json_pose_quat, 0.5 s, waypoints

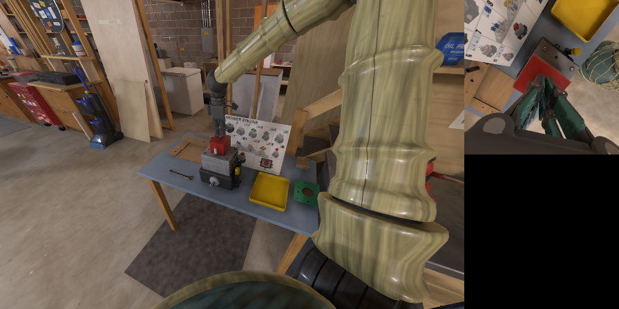R 713 -348 301, 0 0 -100, -81 59 0, 3. Base. Head -32 38. Camera 123 -47 680, 67 -42 -62, -53 -85 0
{"arm": {"position": [0.713, -0.348, 0.301], "rotation": [0.002, -0.453, 0.891, -0.001], "gripper": 0.003}, "base": [0.000, 0.000, 0.000], "head": [-0.560, 0.663]}

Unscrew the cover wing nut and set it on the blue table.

{"arm": {"position": [0.713, -0.347, 0.300], "rotation": [0.003, -0.710, 0.704, 0.003], "gripper": 0.023}, "head": [-0.557, 0.662]}
